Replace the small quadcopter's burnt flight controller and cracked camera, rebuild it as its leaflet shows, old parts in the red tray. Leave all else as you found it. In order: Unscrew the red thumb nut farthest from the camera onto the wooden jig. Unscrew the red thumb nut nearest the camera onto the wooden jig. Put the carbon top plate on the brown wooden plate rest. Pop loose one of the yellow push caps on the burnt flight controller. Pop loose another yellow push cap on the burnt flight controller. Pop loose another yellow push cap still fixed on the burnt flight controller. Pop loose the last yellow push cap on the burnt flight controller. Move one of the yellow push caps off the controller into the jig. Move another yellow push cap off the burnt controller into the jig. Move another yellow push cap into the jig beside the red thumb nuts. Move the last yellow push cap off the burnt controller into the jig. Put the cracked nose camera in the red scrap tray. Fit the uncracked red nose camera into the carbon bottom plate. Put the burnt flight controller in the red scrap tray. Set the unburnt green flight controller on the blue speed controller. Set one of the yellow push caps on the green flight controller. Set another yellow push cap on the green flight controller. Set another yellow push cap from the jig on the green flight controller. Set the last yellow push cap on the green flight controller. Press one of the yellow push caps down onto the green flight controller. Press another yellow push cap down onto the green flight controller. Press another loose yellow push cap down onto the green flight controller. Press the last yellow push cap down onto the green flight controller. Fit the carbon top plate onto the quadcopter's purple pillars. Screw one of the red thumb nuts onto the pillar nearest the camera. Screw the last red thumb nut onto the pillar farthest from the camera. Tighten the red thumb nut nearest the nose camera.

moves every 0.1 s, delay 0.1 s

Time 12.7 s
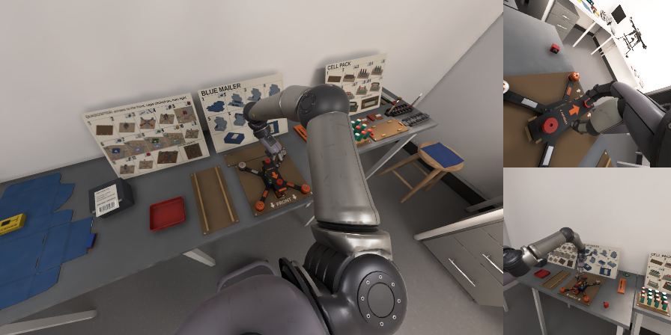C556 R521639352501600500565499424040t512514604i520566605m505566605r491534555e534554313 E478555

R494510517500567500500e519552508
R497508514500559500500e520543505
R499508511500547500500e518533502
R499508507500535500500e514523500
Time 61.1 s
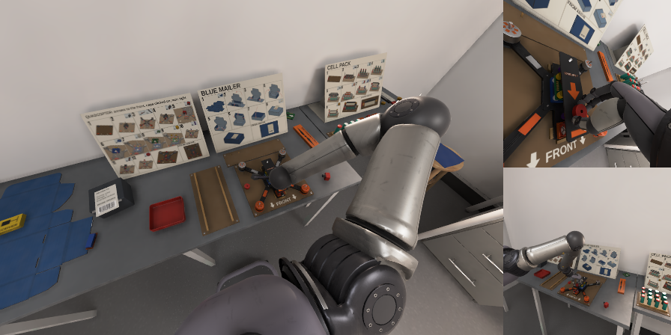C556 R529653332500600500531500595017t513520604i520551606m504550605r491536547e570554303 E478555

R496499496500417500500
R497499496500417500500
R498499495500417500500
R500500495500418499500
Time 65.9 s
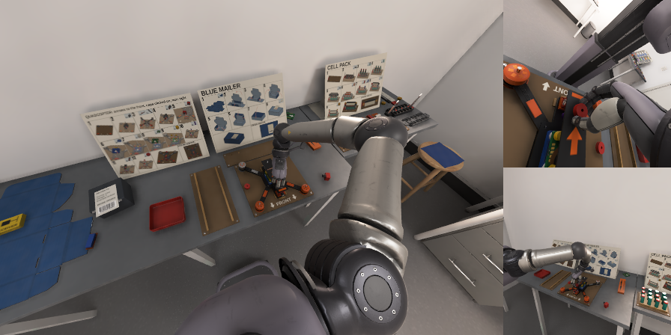C556 R528653331500600500481500402022t512521604i520556605m505556605r492534555e567569308 E478555

Ri500495500m500495500
R500499499t501501500i500499500m500499500
Rt502510498i499497499m500498499
Rt502517496i499494498m499495498r500500497
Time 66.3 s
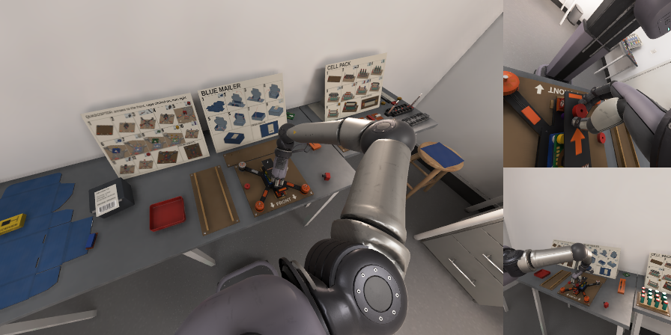C556 R528653331500600500469500405021t511519605i520553606m506553606r492534555e571569307 E478555

Rt503521494i499491497m499492496
hold
R499499498500493500500t504518495i498490497m500492497r500500498
R500499499500480500500t504517495i498491497r500500498
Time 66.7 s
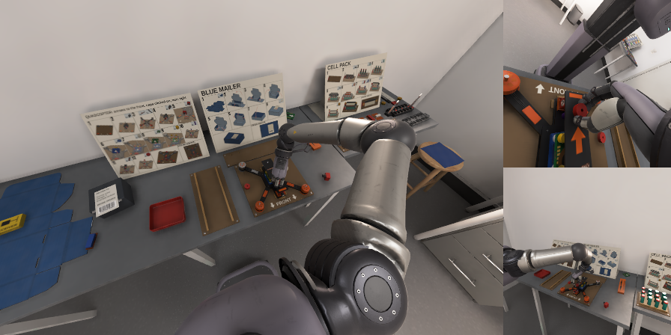C556 R528653331500600500470500405017t511523604i520553605m505552605r492534552e571569306 E478555

R500499499500461500500r500500498
R500499499500443500500t503516495i499492497m500494497r500500498
R500499499500430500500t501516495r500500498
R500499500500423500500e472493511
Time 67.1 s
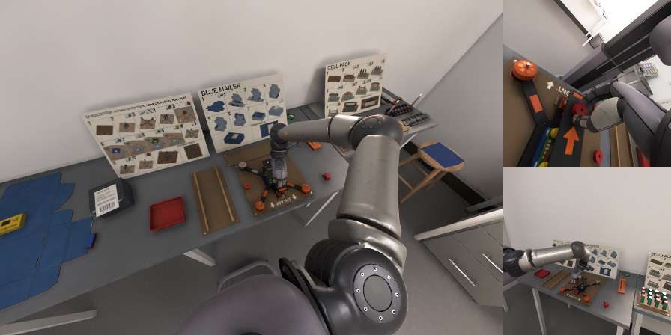C556 R529653331500600500511500401017t513522604i520553605m505552605r492534550e566568309 E478555

R500499500500420500500t500515496r500501498
R500499500500419500500m500494498
R499498501500418500500
R499499501500418499500r500501499
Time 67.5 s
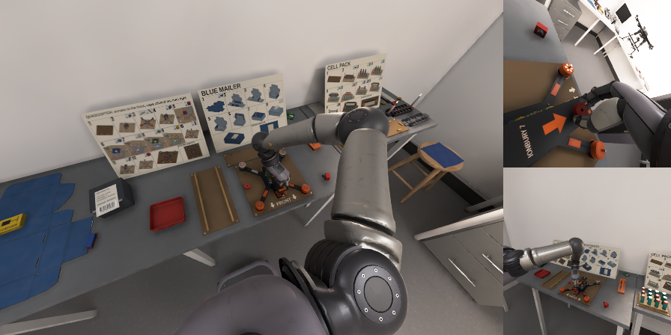C556 R529653331499600500582501443017t512523604i520553605m505552605r492535548e558565312 E478555

R498499501500418499500
R498499500500418499500
R498499500500418500500
R497499500500418500500e531485482
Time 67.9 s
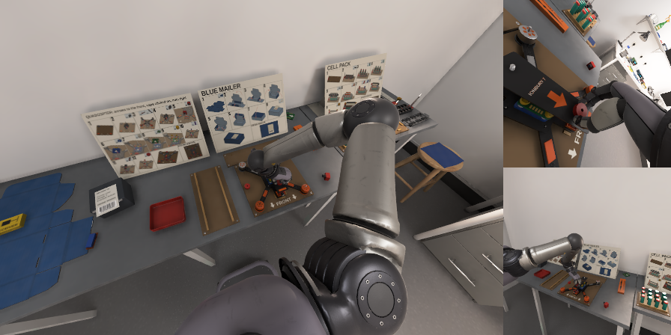C556 R529653332500600500596500527017t512523604i520553605m506552605r492536547e558560311 E478555

R497499500500418500500
R497499499500418500500
R496499499500418500500
R496499498500418500500
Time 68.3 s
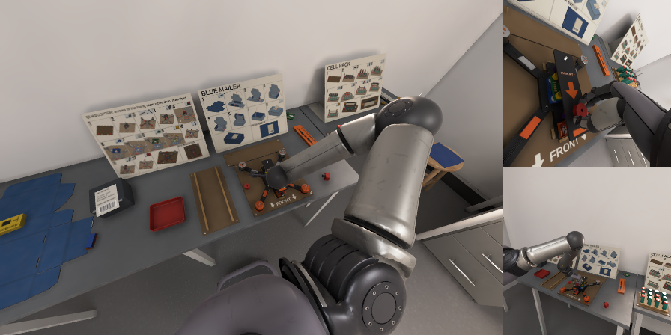C556 R529653332499600500541501591017t511522604i520553605m506552605r492536547e569555305 E478555

R496499498501418500500
R497499497501417500500
R497499497500417500500
R498499497500417499500t504516496
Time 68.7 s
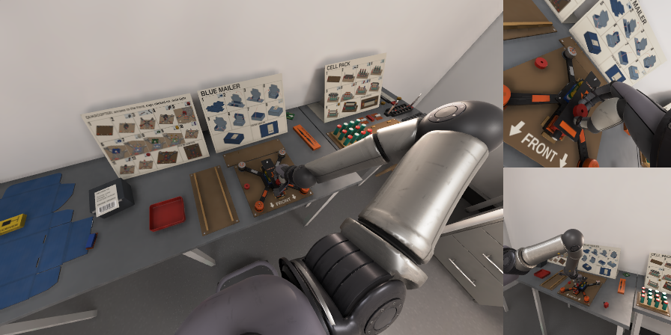C556 R527653332499600500456499590017t510522604i520552605m506552605r492536547e579550294 E478555

R499500497500418499500e510514497
R500500497500418499500t505516496i499494499
R501500497499418499500
R501499498499418500500
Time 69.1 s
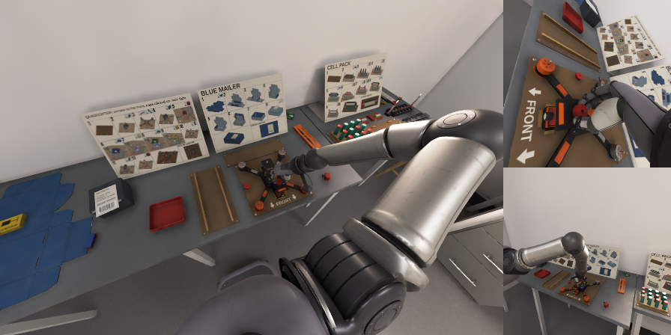C556 R527652331500600501403500523018t511521605i520552605m505551605r492536547e583552291 E478555

R501499498499418500500
R500499498499418500500
R500500498499418500500
R500500498499418500500t501515496i498491497
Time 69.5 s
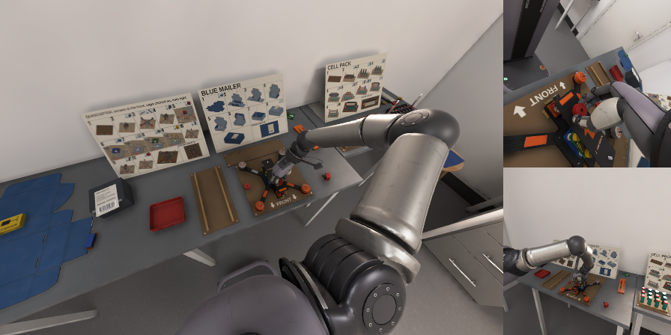C556 R529652331501600501421501439017t513522605i520553606m506552605r492536547e577558300 E478555

R500500499499424500500t500508499i499496499m500497499
R499499499499435500500t501500500i501500500m500500501
Rt500499500i500502500m500502500
R499500499499492500500t500497500i500503500m500503500
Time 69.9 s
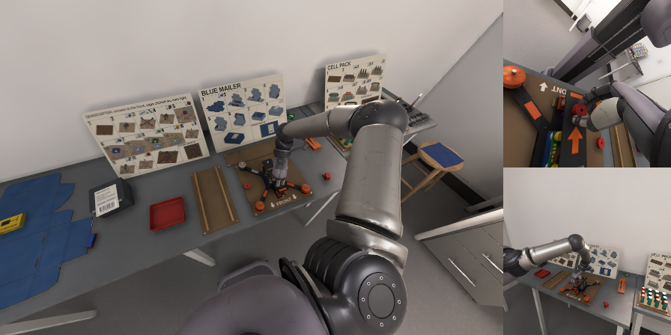C556 R529652331500600501487501401020t513521605i521554606m505553606r492536547e562560309 E478555

R499500499500525500500t500497500i500504500m500504500
R500499499500552500500t500495500i500507500m500508500r500499502
R500499499500568500500t500498500i500505500m500506500r500499504
R499498499500577500500r500498506
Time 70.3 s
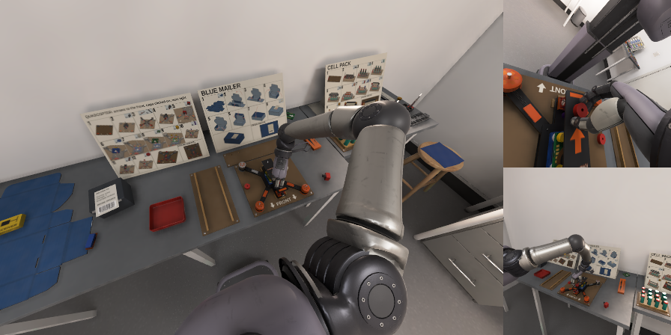C556 R529653331500600501464501407030t513517605i520560606m506559606r492535548e563560309 E478555

R499499499500581500500i500500499r500499505
R498499499500582501500r500499504e547490461
R497499499500582501500
R497499499500582501500r500500502
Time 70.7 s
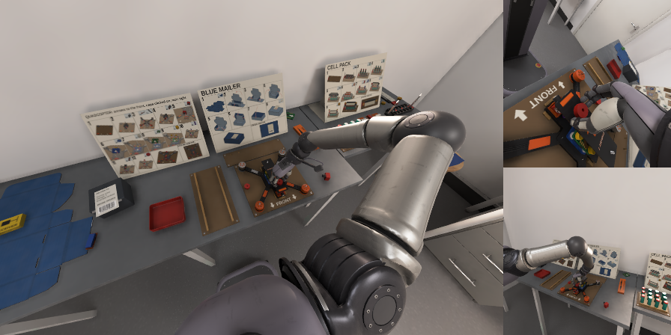C556 R528653331501600501406501466031t513517605i520561605m506561606r492533554e578558299 E478555

R498499499500582501500
R499498500500582501500
R501498500501582501500
R502499500501582500500e486488507
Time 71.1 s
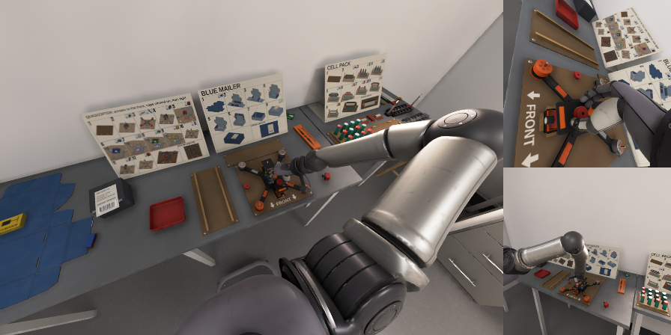C556 R527653331500600499414500550031t513517605i520561605m506561606r492534555e583552292 E478555

R502499500501582499500
R503500499500582498500e480510524
R503500499500582498500
R503500498500582498500
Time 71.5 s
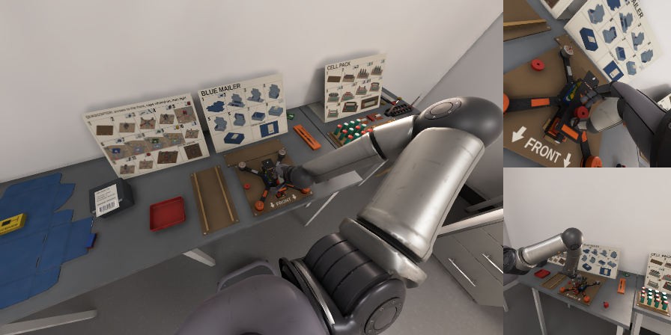C556 R528652332499600500484500599031t513517605i520561605m506561606r492534556e578549295 E478555

R502500498500581498500
R500500498500581498500
R498500497500581499500
R497499497500582499500
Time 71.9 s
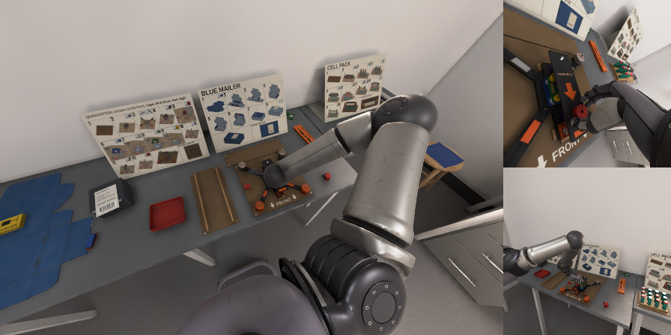C556 R529653332500600500566500575031t513517605i520561605m506561606r492534556e567554305 E478555

R497499497500582499500
R497499497500582499500
R498499497500582500500
R498499497500582500500
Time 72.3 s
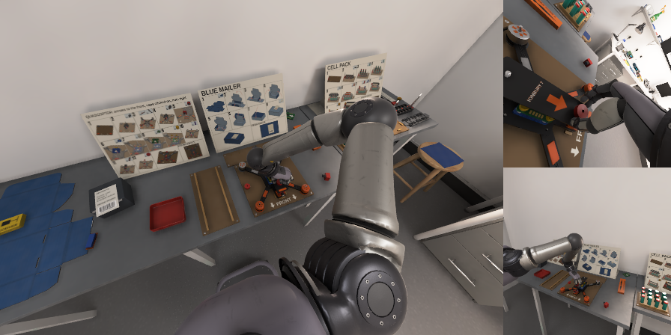C556 R529653332500600500600500497031t513517605i520561605m506561606r492534556e557560311 E478555

R498499498500582500500
R498499498500581500500
R498499498500581500500
R499499499500581500500
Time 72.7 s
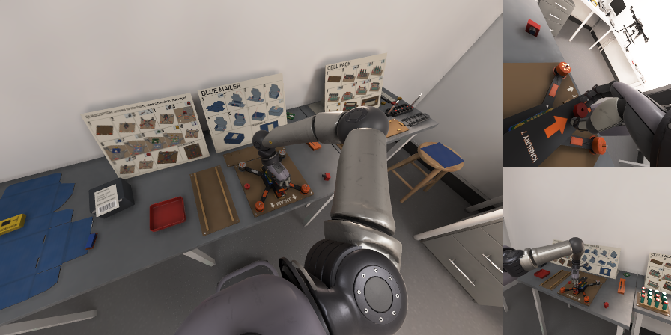C556 R529653331500600501561500421031t513517605i520561605m506561606r492534556e558565312 E478555

R499499499500576500500t500507499i500496500m500494499
R499499499499565500500
R499499499499548500500i500496501m500494500
R499499499499529500500t500499500i500496500m500495500
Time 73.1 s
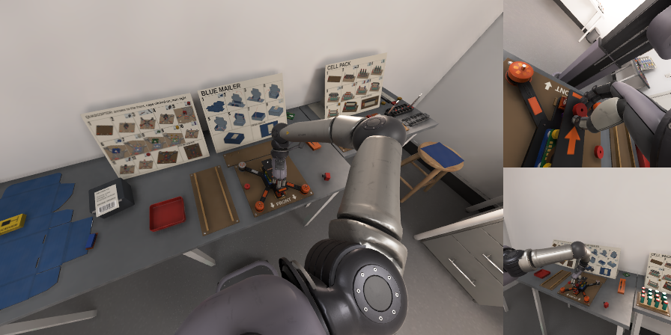C556 R528653331500600500487500401023t512521604i520558605m506556605r492534556e567568309 E478555

R500499499500514500500i500495500m500495500
Ri500494500m500495500
R500499499i499495500m499500500
Rt501504499i499499499m500498499
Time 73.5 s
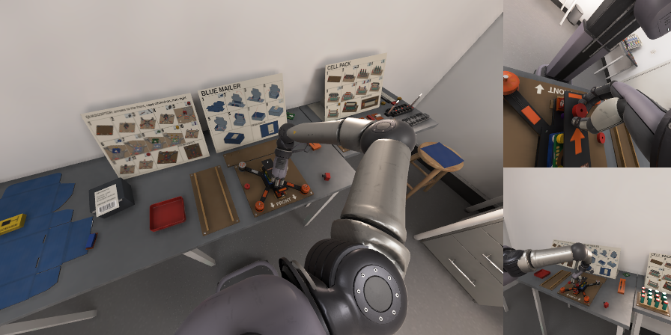C556 R528653331500600500470500405021t512519605i521553606m506552606r492534556e571569307 E478555

Rt501510498i499497498m500496498r500500499
R500499500500493500500t502512497i499496498m500494497r500500497
R500499499500480500500t502511498i499495499
R500499499500461500500r500500497
R500499499500443500500i499494498
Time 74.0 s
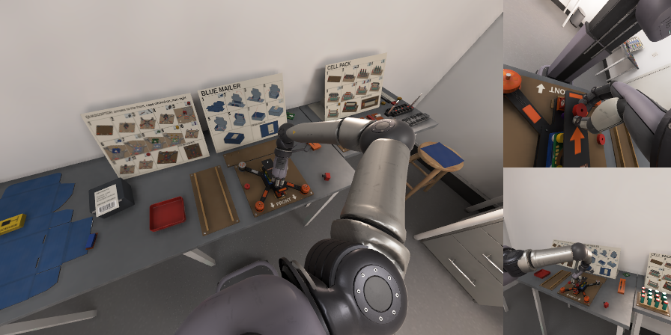C556 R528653331500600500475500403018t512522604i520553605m505552605r492534553e570569307 E478555

R500499499500430500500t500510498r500500498
R500499500500423500500r500500498e472493511
R500499500500420500500t500511497r500500498
R499499501500419499500r500500498
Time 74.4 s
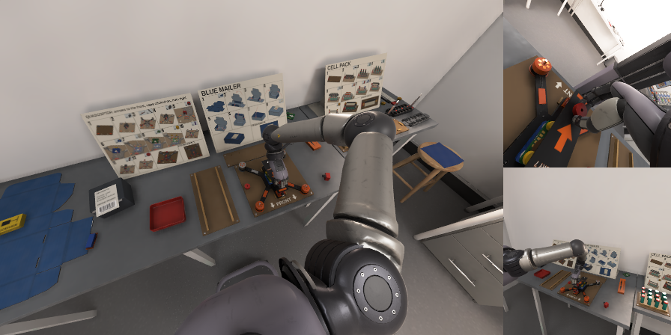C556 R529653331500600500541500409018t513522604i520553605m505552605r492534551e561567311 E478555

R499498501500418499500t500512497i499493498m500494498r500501498
R499498501500418499500t500513497i499492498m500493498
R498498501500418500500
R498499500500418500500r500501499
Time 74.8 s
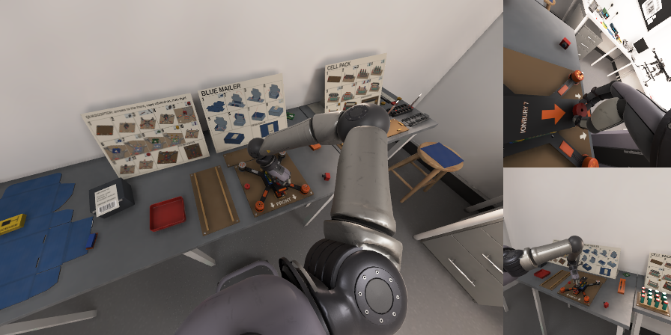C556 R529653331500600500596500473018t512522604i520553605m505552605r492535548e557563312 E478555

R498499500500418500500
R497499500500418500500
R497499499500418499500e539487476
R496499499500418500500
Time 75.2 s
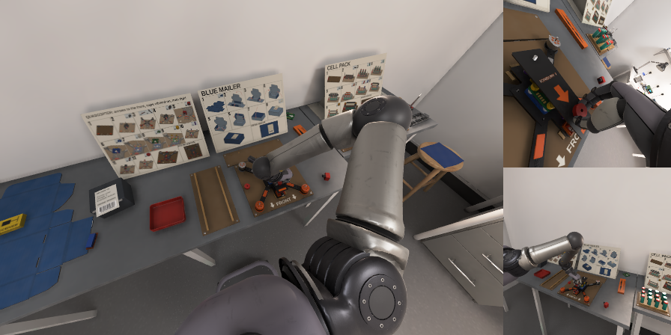C556 R529653332499600500582500557017t511522604i520553605m506551605r492535547e562557308 E478555

R496499498500418500500
R496499498500418500500
R496499497501418500500
R496499497501417500500
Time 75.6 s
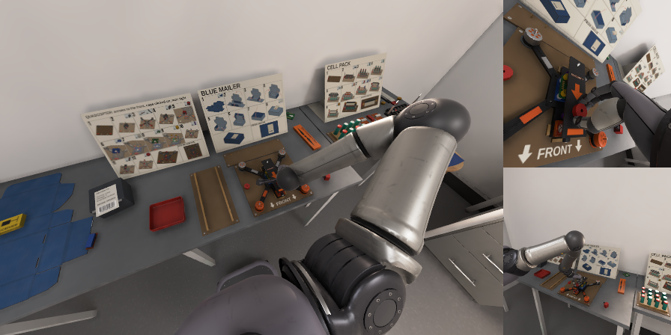C556 R528652332499600500509501600017t511522604i520553605m506551605r492535547e575552299 E478555

R497499497500417500500
R498499496500417499500t503515496i500494498r499501499
R500500496500418499500e510514498
R501500497500418499500e504522508
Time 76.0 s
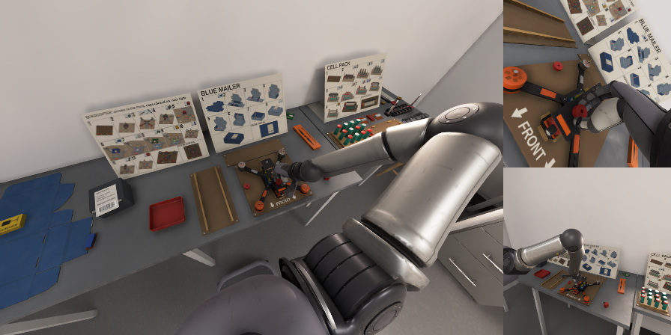C556 R527652332499600501429499570017t510521604i520551605m505551605r492536547e581549291 E478555

R501500497499418499500
R501499497499418499500
R501499498499418499500
R501499498499418500500
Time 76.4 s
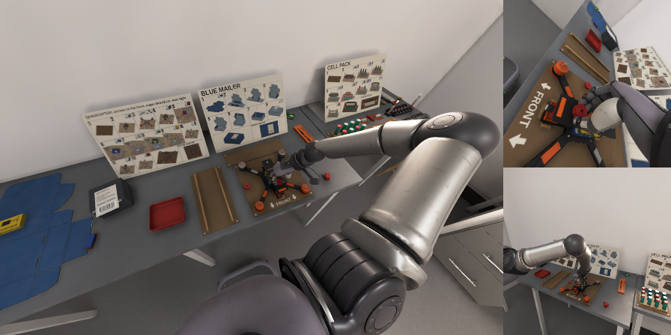C556 R528652331501600501401501490017t511521604i521552605m506551605r491536546e581555295 E478555

R500499499498418500500
R500499499498418500500
R499499499498424500500t501507498i499497499m500496498
R499499499499435500500t500499500i500499500m500499500
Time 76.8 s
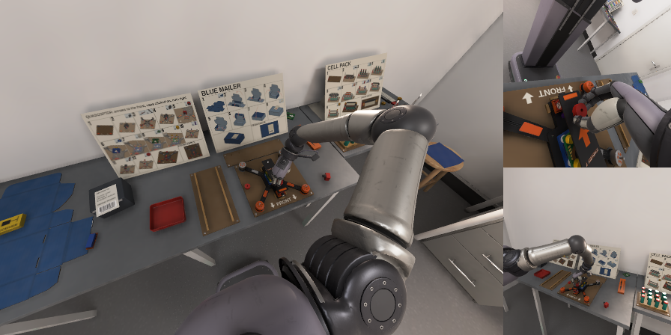C556 R529652331501600501445501417017t512522604i521553605m506552605r491536546e569559306 E478555

Rt500498500i500501500m500501500
R500500499500492500500t499497500i500502500m500503500
R500500500500525500500t500496500i500503500m500504500
R500500499500552500500t500495500i500506500m500509500r500499502
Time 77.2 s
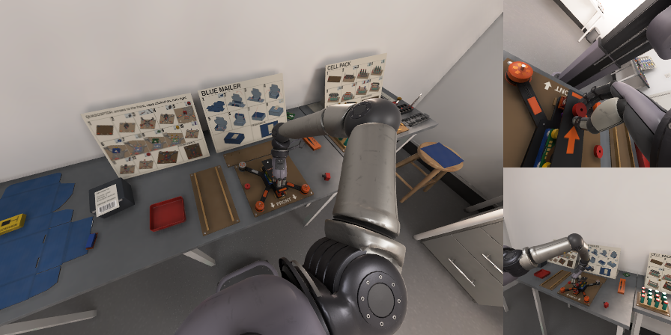C556 R529652331500600500495500400021t512520604i521555605m506553606r491536546e559560311 E478555

R499499499500568500500t501498500m500507500r501498505
R499498499500577500500i499503500r501498506
R499498499500581501500t501501500i499501500r500498505
R498499499500582501500r500499504e547491461
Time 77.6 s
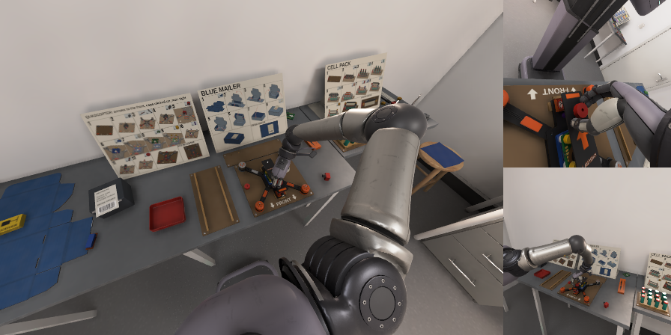C556 R529653331501600501438501422032t512517604i521561606m506561606r492534551e570559305 E478555

R498499498500582501500r500500503
R497499498500582501500
R497499499500582501500m500499500
R499499500500582501500
